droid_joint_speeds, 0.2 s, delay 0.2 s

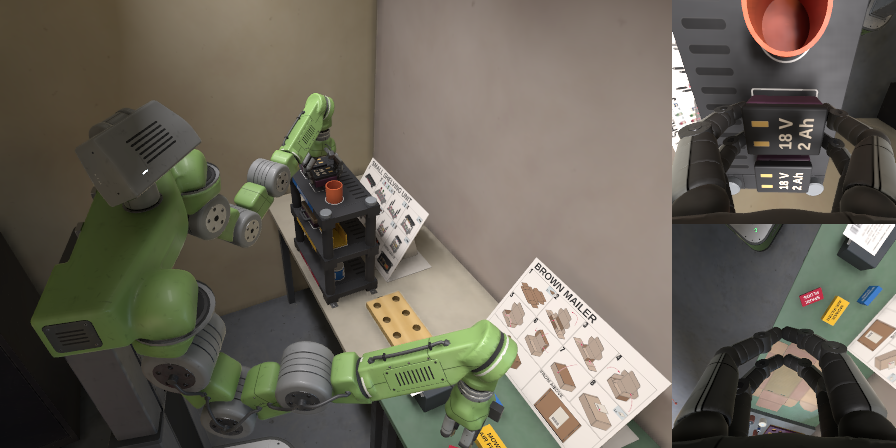R joints 15 20 91 6 68 -157 12, 558 -323 1160, 0 0 -100, 76 65 0, 0, tips 18 -8 146, 18 5 146, -18 6 146, -18 -7 146. L joints 51 43 55 17 117 152 78, 443 641 1155, 0 0 -100, -98 -21 0, 75, tips 19 46 147, 18 -46 146, -18 -45 147, -18 46 146. Torso joints 792. Base. Camera 266 -721 2022, 12 77 -62, 98 -18 -3

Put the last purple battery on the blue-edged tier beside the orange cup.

[0.00, 0.01, -0.01, 0.00, 0.00, 0.00, 0.00, 1.00, 0.000, 0.000, 0.000, 0.000, 0.000, 0.000, 0.000, 0.000, 0.000, 0.000, 0.000, 0.000, 0.00, 0.01, -0.02, 0.00, 0.00, 0.00, 0.00, 0.52, 0.000, 0.000, 0.000, 0.000, 0.000, 0.000, 0.000, 0.000, 0.000, 0.000, 0.000, 0.000, -0.001, 0.000, 0.000, 0.00]
